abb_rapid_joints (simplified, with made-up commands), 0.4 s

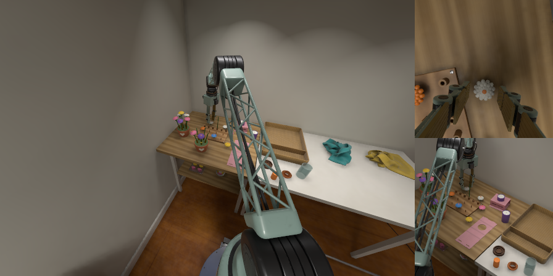R joints 21 64 54 0 62 -42, 1000 -370 54, 0 1 -100, 36 -93 -1, 56. Torso joints 100. Base. Head -28 40. Camera 55 170 740, 68 -36 -64, -47 -88 0
MoveAbsJ [21.0,63.8,54.5,0.4,61.8,-42.4], v10, fine, tool0;
g_MoveTo 56.5;
Set_torso [100.5];
Set_base [0.0,0.0,0.0];
Set_head [-28.0,39.9];

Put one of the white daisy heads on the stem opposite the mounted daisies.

MoveAbsJ [21.0,64.6,55.0,0.4,60.3,-42.4], v50, fine, tool0;
Set_base [0.1,0.0,0.0];
